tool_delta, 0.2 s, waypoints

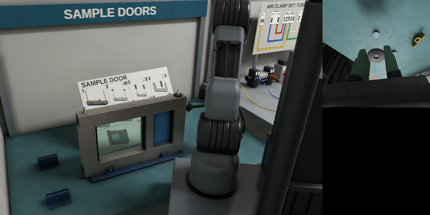R 218 591 1001, 0 100 0, 5 0 100, 30. Base. Camera 1453, 1 44 90, 100 -3 0

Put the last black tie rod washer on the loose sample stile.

R505499437500500502486 B500500500
